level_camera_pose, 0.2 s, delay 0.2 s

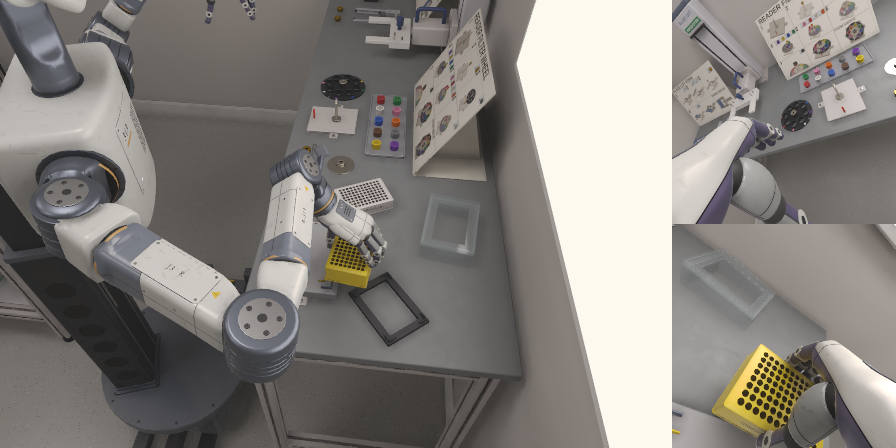R 35 770 609, 1 100 -1, 97 -2 -25, 80, tips 15 -1 125, 21 94 126, 4 95 126, -13 95 122, -28 92 108. L -284 597 1260, 0 100 0, -98 0 -22, 96, tips 15 12 123, 21 -106 124, 4 -106 125, -13 -107 122, -28 -104 102. Base. Camera 869, 0 75 66, 100 0 0
R509692402501600499597498475080t500500500i500500500m500500500r500500500l500500500 L429649565500600500402500478096t500500500i500500500m500500500r500500500l500500500 B500500500

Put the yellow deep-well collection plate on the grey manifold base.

R489692411501600499599498489066t499523500i500487501m500493500r500497500l500498501
